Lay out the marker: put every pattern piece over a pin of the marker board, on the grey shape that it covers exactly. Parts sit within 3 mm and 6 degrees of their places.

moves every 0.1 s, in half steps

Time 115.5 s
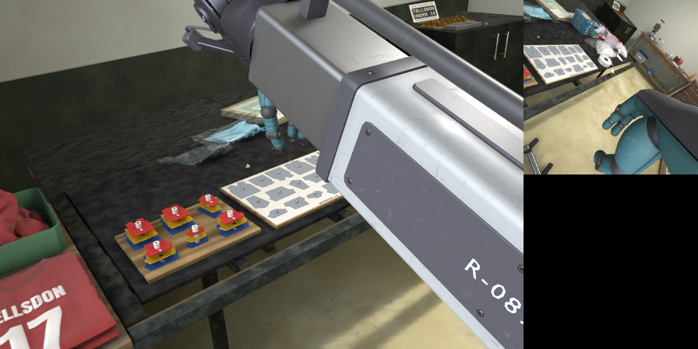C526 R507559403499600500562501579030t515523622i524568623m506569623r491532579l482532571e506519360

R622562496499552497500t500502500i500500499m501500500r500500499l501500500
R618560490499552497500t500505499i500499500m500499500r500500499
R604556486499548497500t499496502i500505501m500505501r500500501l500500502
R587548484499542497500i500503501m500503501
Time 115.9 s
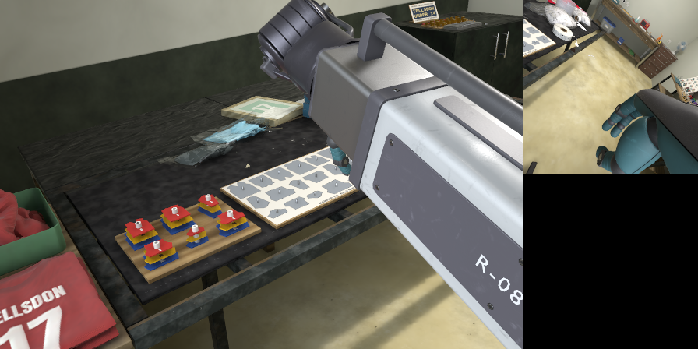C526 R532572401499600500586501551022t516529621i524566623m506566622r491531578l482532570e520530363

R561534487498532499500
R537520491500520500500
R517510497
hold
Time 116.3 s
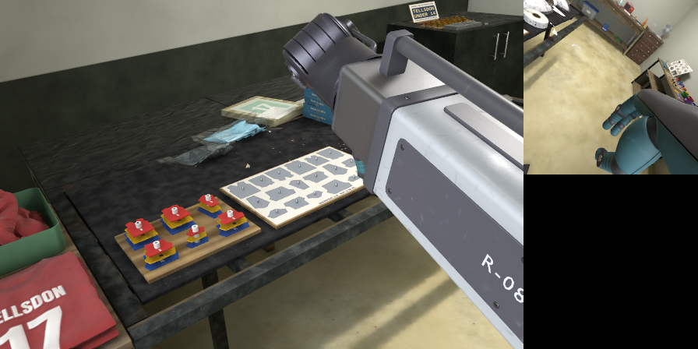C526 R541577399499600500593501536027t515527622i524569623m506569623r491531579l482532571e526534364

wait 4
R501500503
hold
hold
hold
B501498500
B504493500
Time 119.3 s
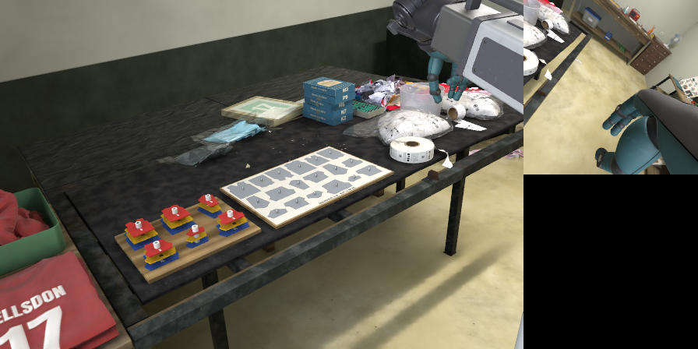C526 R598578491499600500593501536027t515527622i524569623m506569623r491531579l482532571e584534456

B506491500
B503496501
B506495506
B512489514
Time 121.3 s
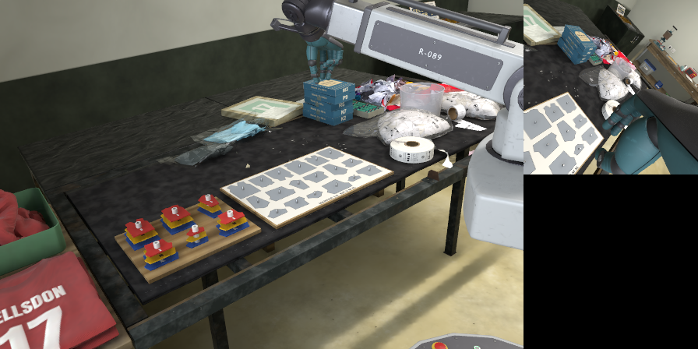C526 R534577554500600500561500579027t515527622i524569623m506569623r491531579l482532571e540534515

B529472532
B523478525
B516484518
B510491511
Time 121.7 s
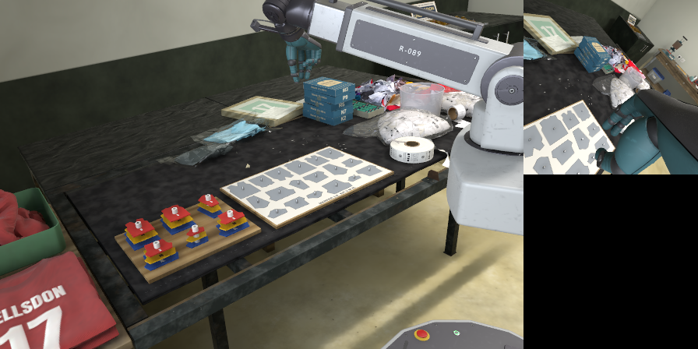C526 R522578559500600500555501584027t515527622i524569623m506569623r491531579l482532571e531534522

hold
hold
hold
hold
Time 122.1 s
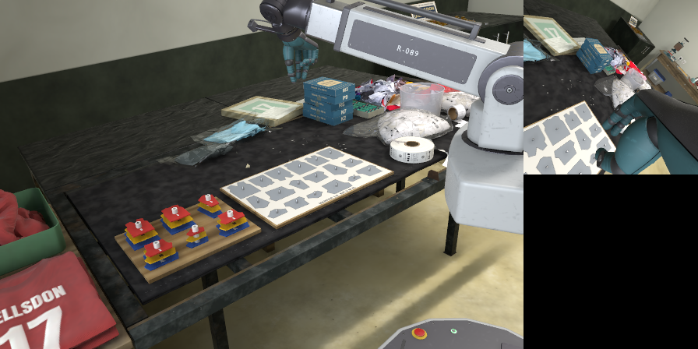C526 R521577559500600500554500584027t515527622i524569623m506569623r491531579l482532571e530534522

hold
R489506495500498500500
R479512483501496498500
R460524468501490498500
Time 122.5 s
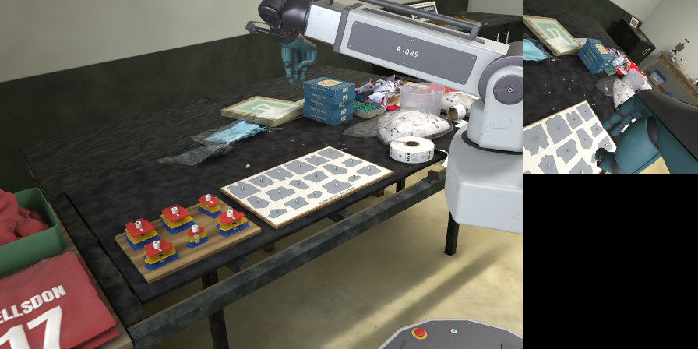C526 R519579557500600500553500585027t515527622i524569623m506569623r491531579l482532571e528535520

R441534452500486500500
R425544438499482502500
R417550427497480501500
R411554422498478499500
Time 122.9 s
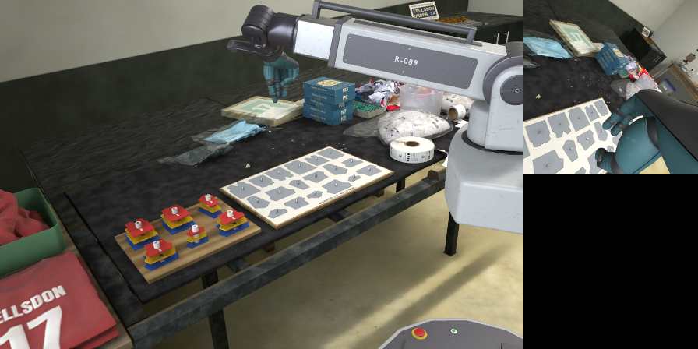C526 R507586547500600500543500590027t515527622i524569623m506569623r491531579l482532571e519543509

R410554424500478500500
R410554424499478502500
R410554424497478501500
R410554424497478501500
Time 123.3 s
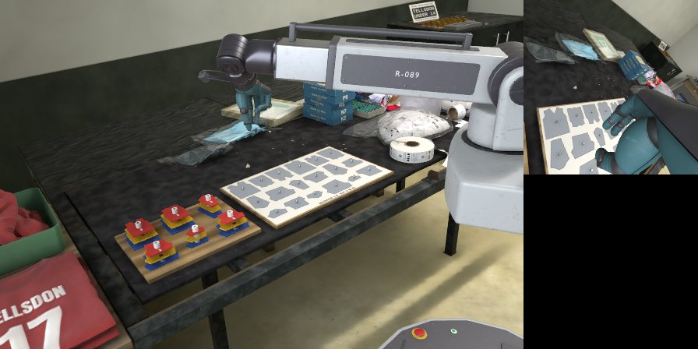C526 R485599527501600500526499597027t515527622i524569623m506569623r491531579l482532571e505552494

R410554424499480502500
R410554424499480502500
R410554424497478501500
R412552425497478501500
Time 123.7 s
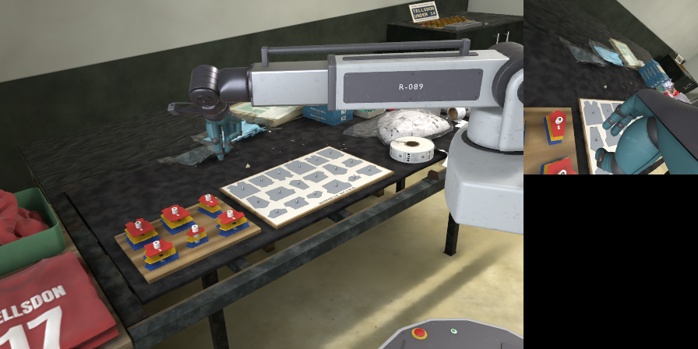C526 R466611510501600500511500599027t515527622i524569623m506569623r491531579l482532571e491562480

R411552427499478502500
R411554427499478502500
R409552426499478502500
R410552424499478502500
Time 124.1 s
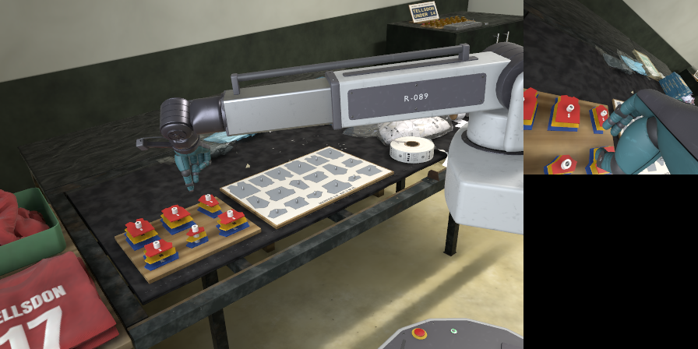C526 R446623493501600501495499600027t515527622i524569623m506569623r491531579l482532571e476572466

R413552427497478501500
R422546436497480501500
R435538447499484502500
R454526462499488502500
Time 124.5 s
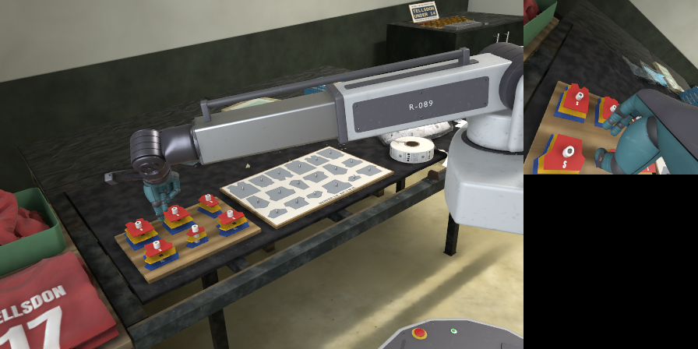C526 R430633478501600501480500598027t515527622i524569623m506569623r491531579l482532571e463580454

R472516480
R488506492
R496500498499498502500
hold
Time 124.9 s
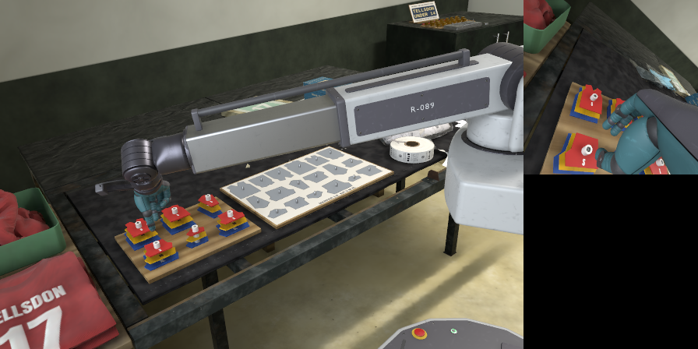C526 R426635475500600500478500597027t515527622i524569623m506569623r491531579l482532571e460582452

hold
R500516500t500502500i500497500m500498500
R501534498500498500500t500505500i500494500m500494500
R501552498t500505500i500493500
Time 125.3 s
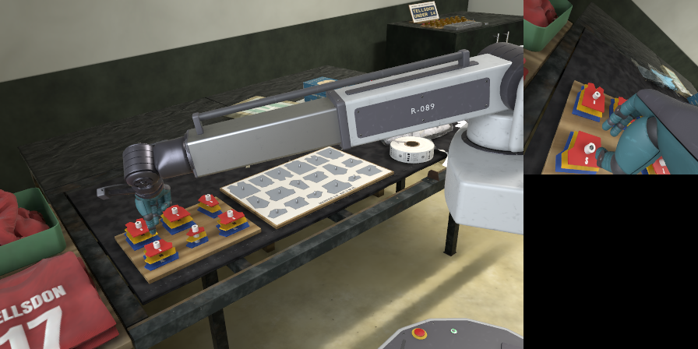C526 R426637475500600500477500597025t515527622i524567623m506568623r491531579l482532571e461585452

R501560498t500505500i500494499m500494500
R500550500t500504500i500495499m500494500
R501532503t500504500i500496499m500494500
R501516503t500504500i500499500m500494500
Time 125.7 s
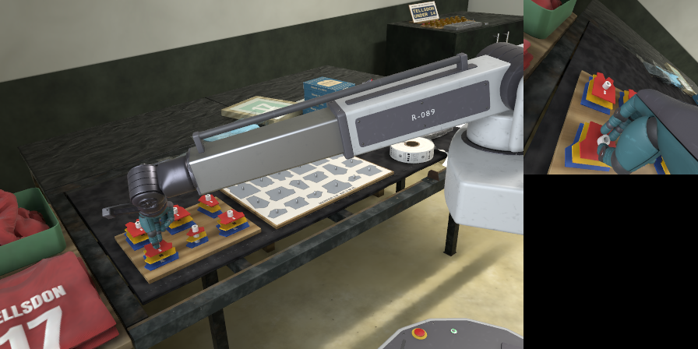C526 R426649474500600500476500597010t515534622i524559622m506559623r491531579l482532571e461594451

Rt500504500m500494500
Rt500501499i500504501m500499499
Rt500506498i500501500m500497498r500499497l501500498
Rt500508497m499496497r500499496l502499496
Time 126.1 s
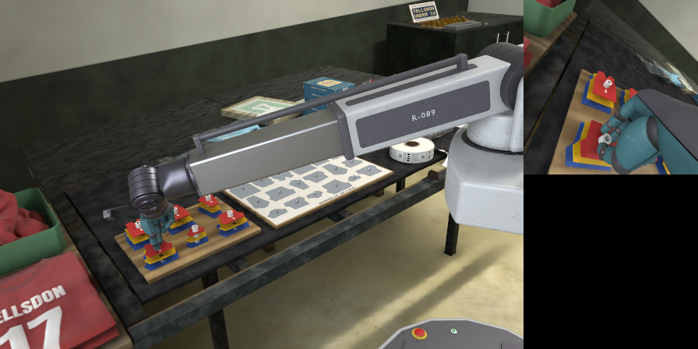C526 R426649474500600500476500597009t515535622i524561623m507557623r491531578l482532570e461595451

Rt500506499i500498500m500496499r500499496
Rt500503499i500499500r500499496l501499496
Rr500499496
Rt499504499m499496498r500499496
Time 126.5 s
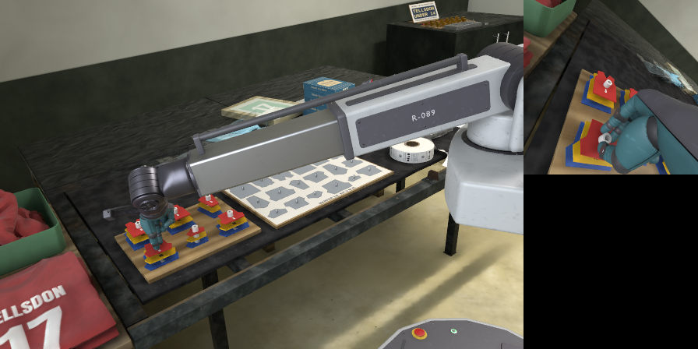C526 R426649474500600500476500597008t516536622i524560622m507557624r492530574l483531565e461595451

R499490502t499505498r500499496l501501498
R499478502
R501468503r500500497
R505462504500496500500
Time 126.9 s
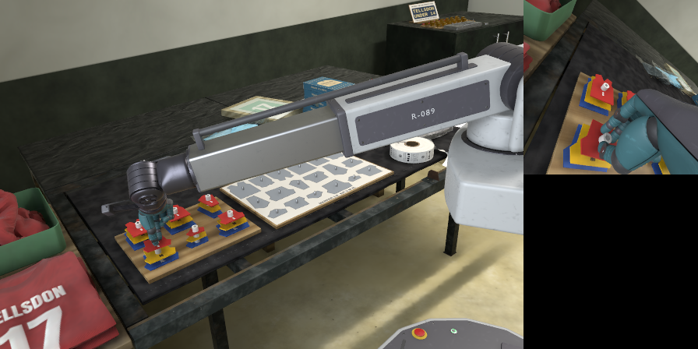C526 R426646474500600500476500597007t516536622i524560622m506557623r492529571l483531563e461592452

R522468515500478500500m500496498r500500497
R543480530498456499500
R564488542498434499500i499499500m500495498l501500500
R578494550499420502500t500506498i499498499m500494498r500500497l501500499
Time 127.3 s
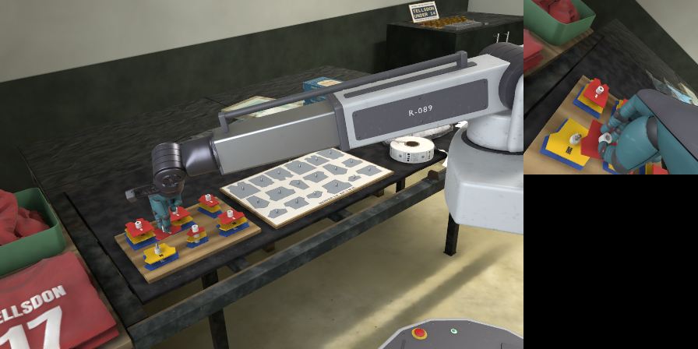C526 R432641479501600500454501589007t516536621i524560622m506556623r492529570l483531562e476587460

R585498554499414502500t500507498
R586498557499412502500r500500497l500500499
R584498556499412502500t499507498i500498500r500500497
R582500555500416500500
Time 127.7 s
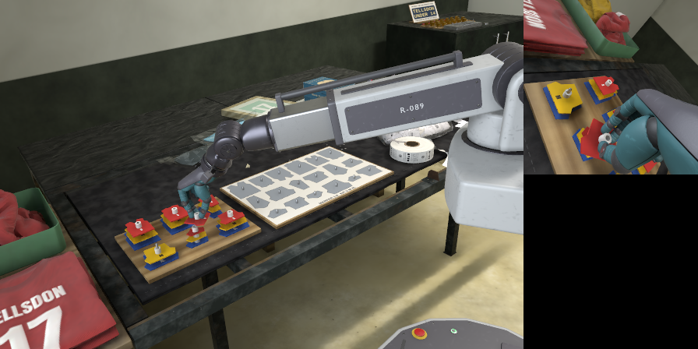C526 R453640491500600500407500536007t516536622i523560622m506556623r492529568l483531560e504586482

R582500557500416500500
R580500556498416499500r500500497l501500500
R581500554498414499500
R582500555497412501500
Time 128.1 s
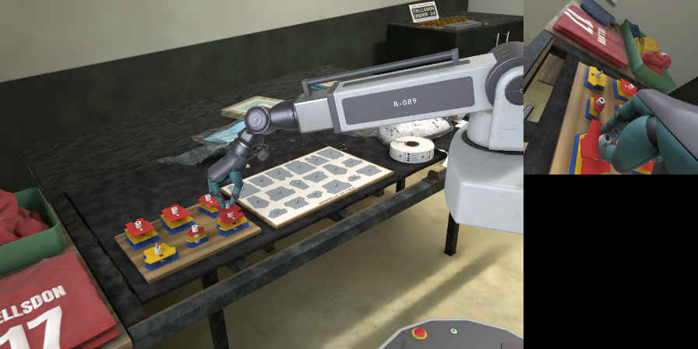C526 R471640502500600501403501474007t515536622i523559622m506556623r492529566l483531559e519586505

R584502556498410499500
R584504556498410499500
R584508556497410496500
R584516556497410496500
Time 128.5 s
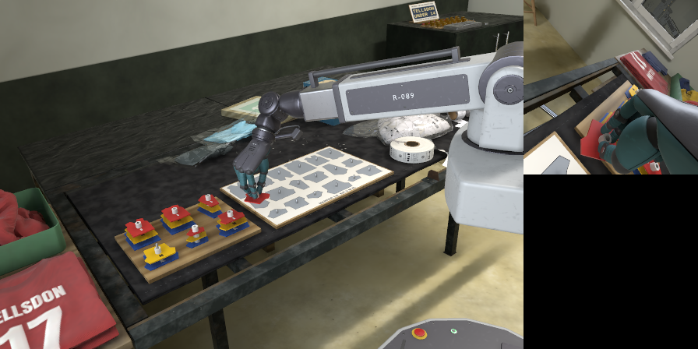C526 R489641514499600501440500420007t515536622i523559622m506556623r492529566l483531559e524587526

R582522555499410497500
R582526555500412496500
R575528551500420496500
R567530545500430496500
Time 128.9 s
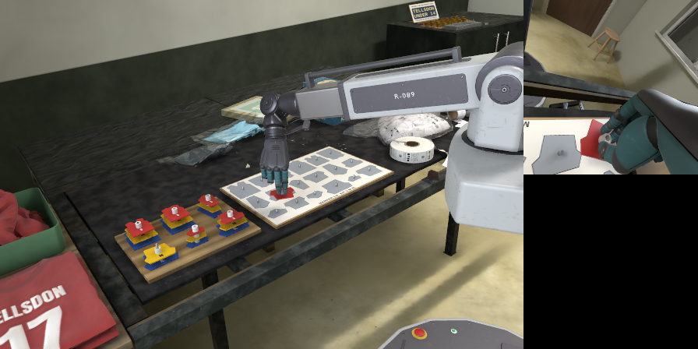C526 R507646525498600500499500400007t515536622i523559622m506556623r492529566l483531559e524591539

R549528532500448496500
R528524520500468496500
R511514510500484496500
hold
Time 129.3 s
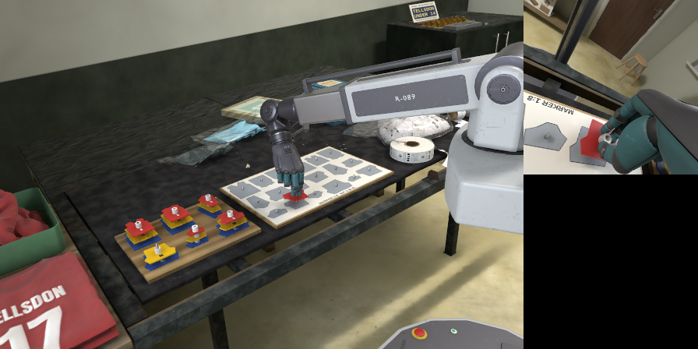C526 R514651530499600499526500403007t515536622i523559622m506556623r492529566l483531559e523595542

hold
R502508505501496498500
R505514509501490498500
R503516508
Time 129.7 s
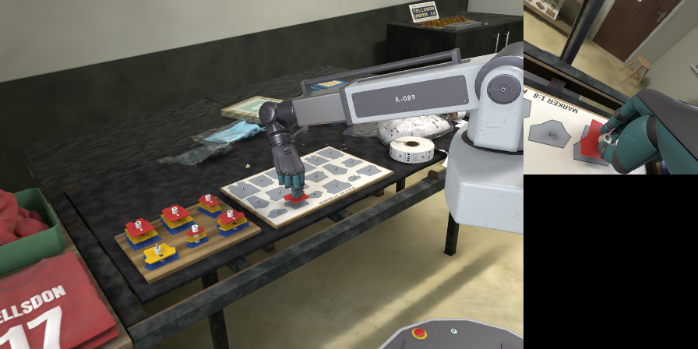C526 R514653531500600500530500405007t515536622i523559622m506556623r492529566l483531559e522597542

R500516504
R499518502
R500518500t499505499i500499500m500495498
R500518500t500502499m500498499r500500499l501500500
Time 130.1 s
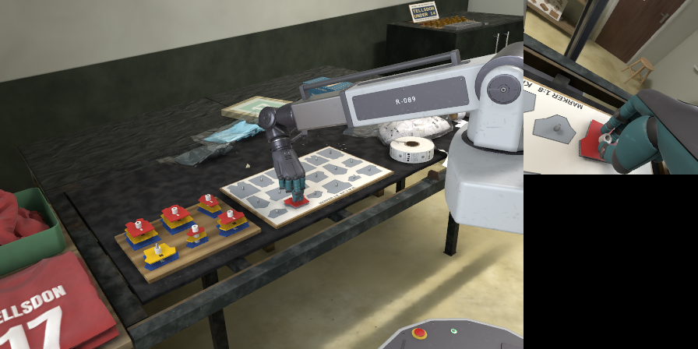C526 R514656531500600500531500405007t515536622i523559622m506556623r492529566l483531559e521600542

R499516502t500500499i500501500m500501500r500500501l500500499
Rt500499500r499500500l500500501
Rt500499500i500502500m500502500r500500499l500500501
Rt500499500r500500499
Rt500496500i500503500m500504500
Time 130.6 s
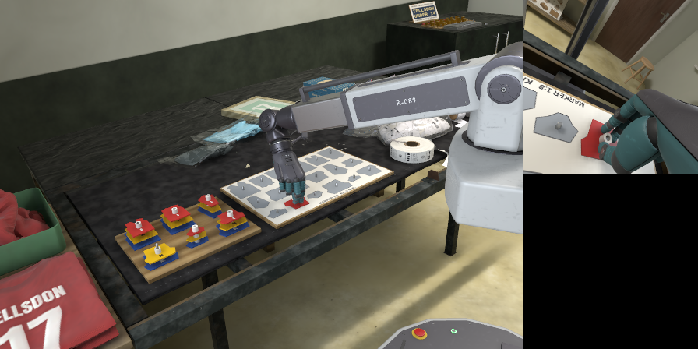C526 R514658531500600500531500405009t515535621i524561623m506557622r492529566l483531559e521601542

Rt500491501i500506501m500511501r500500503l500500503
R499504502t500487501i500508500m500516500r499501505l500500505
R499498502t500487501i500505500m500516500r499501506l500500504
R499482502t500488501m500512500r499502505l500500506
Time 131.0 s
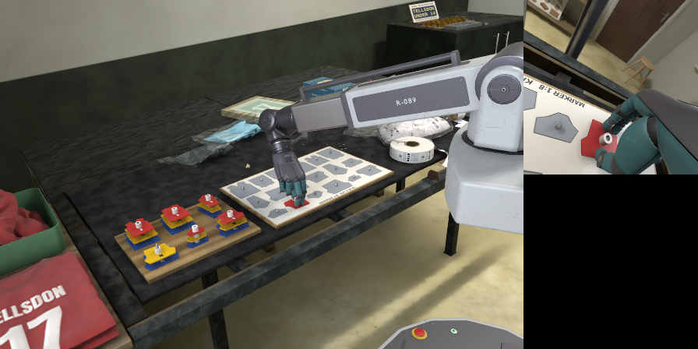C526 R514658531500600500531500405029t515526621i523568623m506571622r492530571l482531563e521601542

R494464499500502500500t500494501m500501501r499502504l500500505
R472454484500510500500t500503500m500496501r500501503l500500505
R445454467500520500500t500506500m500494500r500501502l500501502
R417458451500530500500m500496500r500500502l500501502
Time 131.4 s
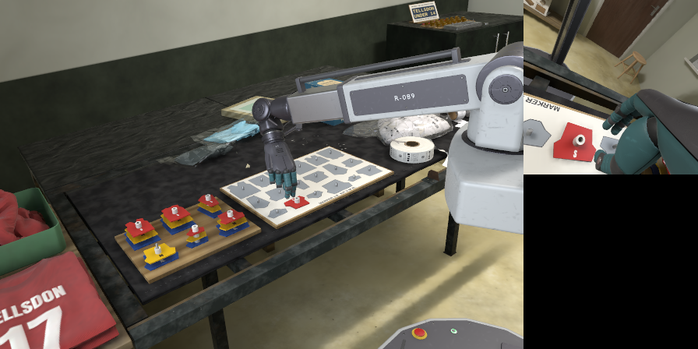C526 R509649527500600500523500403031t515524622i524568623m506571623r491531576l482531568e518594540

R398464440499536502500l500501502
R390470434497540501500r500500501l500501502
R388476433497540501500l500501502
R386484432499542502500
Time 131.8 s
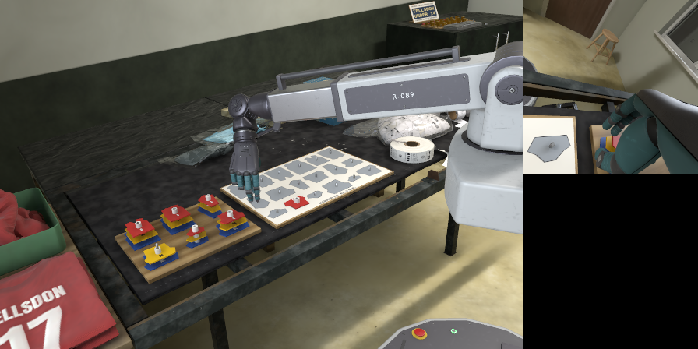C526 R483642512501600500492500400027t515526622i524568623m506569623r491532578l482532570e504588530

R384492431499542502500
R384498431499542502500
R386500432499542502500
R396500439498538504500
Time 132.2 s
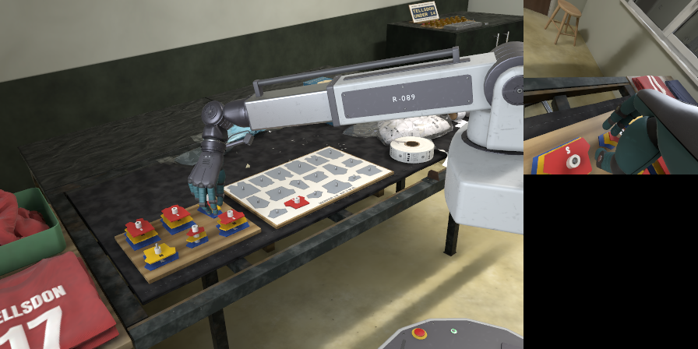C526 R458641497502600500462501407027t515526622i524568623m506569623r491532578l481532570e490587518

R413502450498532504500
R439504464499522502500
R463504480501514503500
R482504491
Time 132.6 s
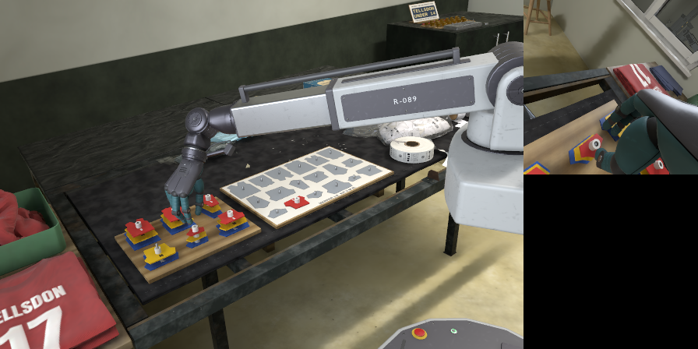C526 R447642490501600500449501414027t515526622i524568623m506569623r491532578l481532570e481588509

R496502498499502502500
hold
hold
R501508503t500502500i500498500m500498500
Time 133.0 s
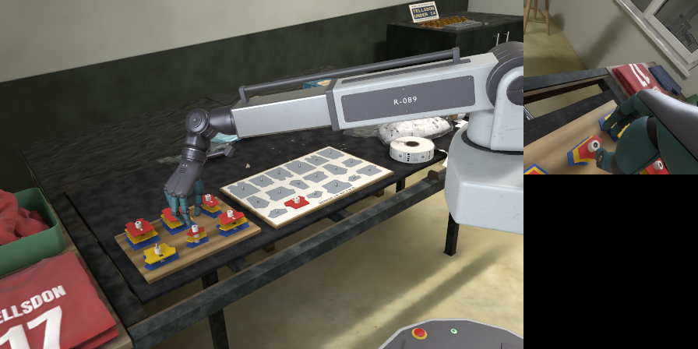C526 R447642489500600500449500414027t515526622i524568623m506569623r491532578l481532570e481588509

R504516506500502500500t500505500i500495500m500495500
R504526506i500495500m500495500
R505530504t500505500i500494499m500495500
R503526504t500504500i500494499m500495500
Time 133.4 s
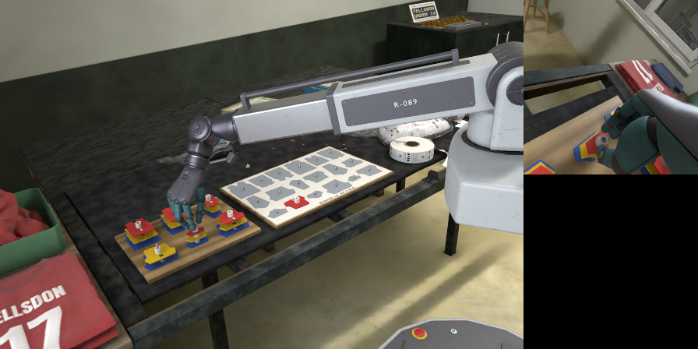C526 R448648490500600500448500415015t515532622i524562623m506563623r491532578l481532570e482593509

R501518503t500504500m500495500
R499508502t499504500i500498500m500494500
R499504502t499504500i500502501m500494500
Rt500499500m500494500
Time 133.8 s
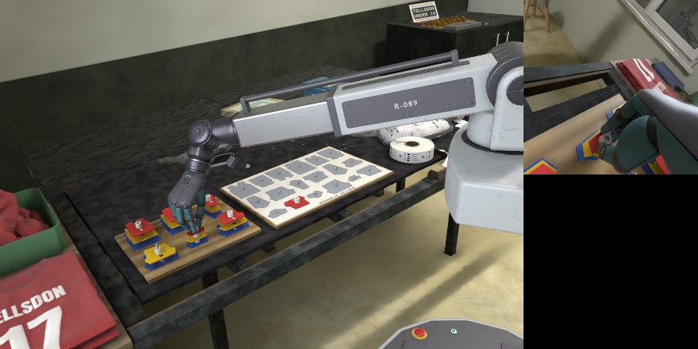C526 R447650490500600500448500415009t515535622i524560622m506557624r491532578l481532570e482595509

Rt500503499i500498500m500498499l501500500
Rt501508497i499494499m500497498r500499496l501499497
Rl502499496
Rt500506498i500497499r500499496
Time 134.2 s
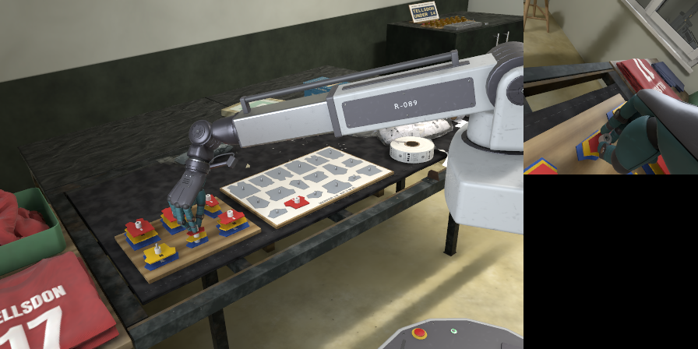C526 R447650490500600500448500415007t516536622i523558622m506556623r492531575l482531568e482595509

Rr500499496l502499496
R500498500r500499496l501500497
R500488500r500499496
R501478503
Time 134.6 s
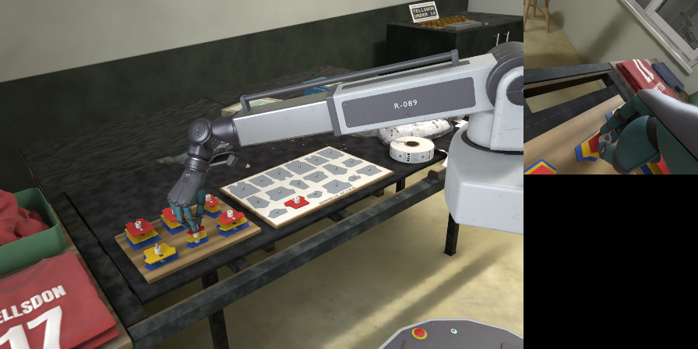C526 R447648490500600500448500414007t515536622i524558622m506556623r492530571l483531563e482594509

R501468503r500500497l501500499
R505462504
R526468519
R553478537
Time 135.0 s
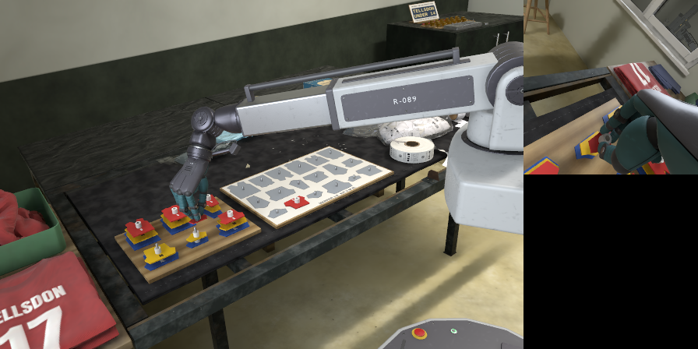C526 R450642492500600500448500415007t515536622i524558622m506556623r492530570l483531562e484588511

R581486554
R601494568500498500500
R610498572
R611500573t500507498m500496498r500500497
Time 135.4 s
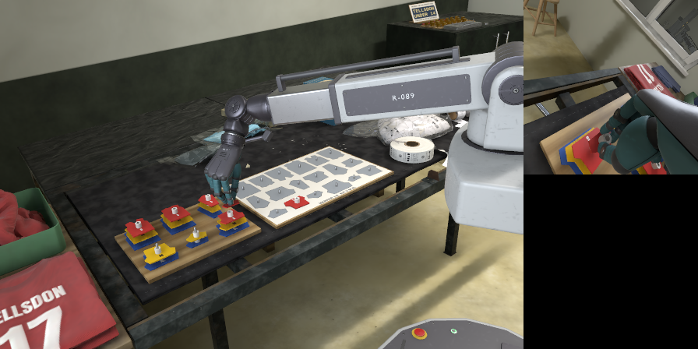C526 R470640505499600500449500414007t515536622i524558622m506556623r492530570l483531562e504586521

R610502572t501508497i499497499l501500499
R611506573501498498500r500500496
R611508573l501500499
R611512575499498497500t500507498i499496499r499500496l500500499
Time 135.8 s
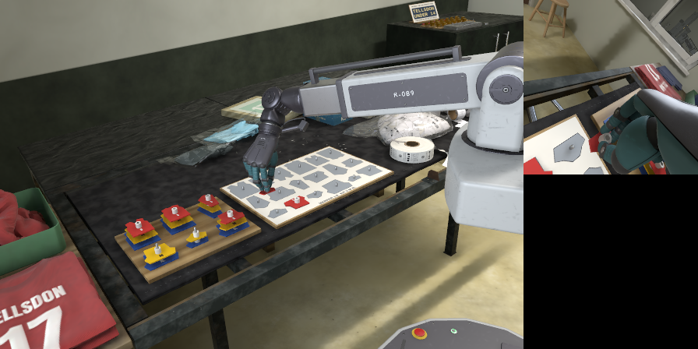C526 R497641522499600500449499414007t516536622i524559622m507556623r492530567l483530560e526586533

R609514574
R609514574501498498500
R611514573
R611514573
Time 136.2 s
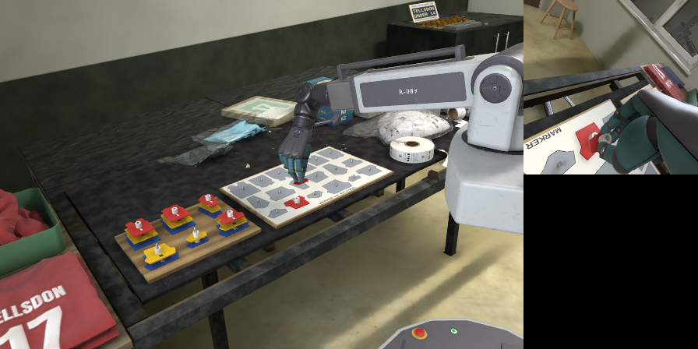C526 R521644538499600499450499414007t515536622i524558622m507556623r492530566l482530559e546589545

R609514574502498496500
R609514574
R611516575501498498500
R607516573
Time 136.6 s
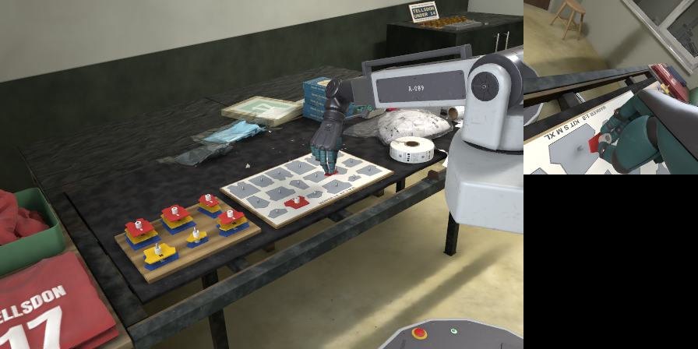C526 R545647553499600500451499413007t515536622i524558622m507556623r492530566l482530559e566591557

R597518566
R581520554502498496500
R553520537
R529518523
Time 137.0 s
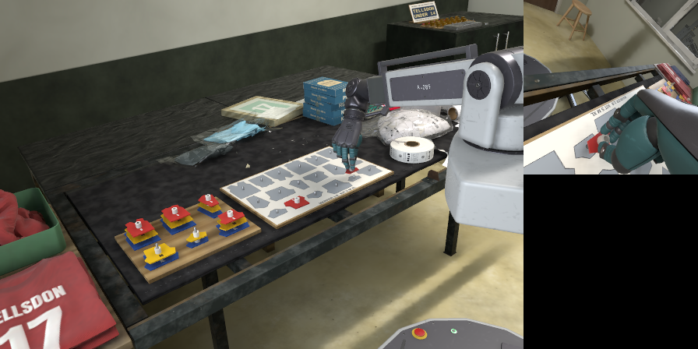C526 R560650563499600500451500413002t516539621i523557622m506554622r492530566l482530559e579594567

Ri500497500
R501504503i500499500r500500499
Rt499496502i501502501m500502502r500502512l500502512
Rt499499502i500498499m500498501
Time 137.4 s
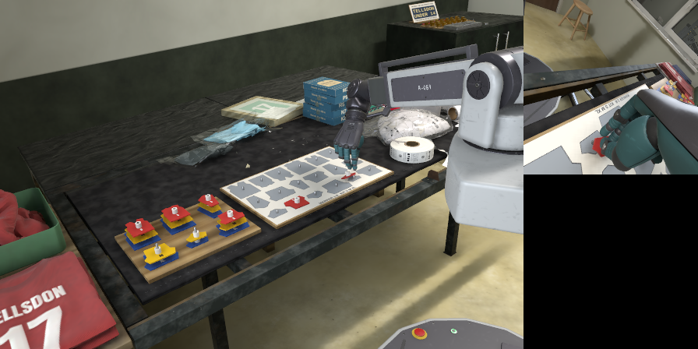C526 R561651564500600500451500413000t515541621i524556621m506554622r492530572l482531565e580595568

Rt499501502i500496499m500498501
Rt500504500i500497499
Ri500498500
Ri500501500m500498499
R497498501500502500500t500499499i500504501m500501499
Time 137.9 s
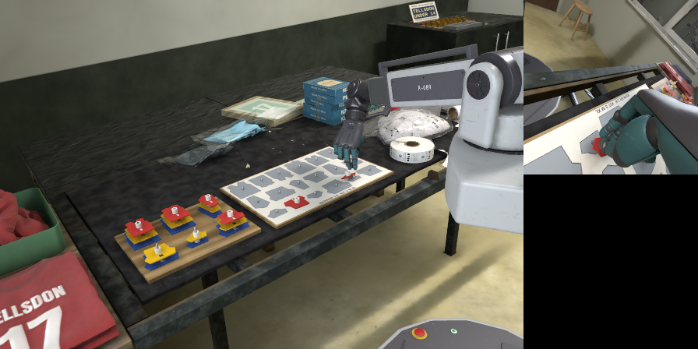C526 R561651564500600500451500413000t515542622i524553621m506552623r492532578l482532570e580595568

R497492501500504500500t500492500i500510502m500509500
R492488503500512500500t500486500i500514502m500515500
R489486504500518500500t500486500m500514500
R484486506500526500500t500491500i500507500
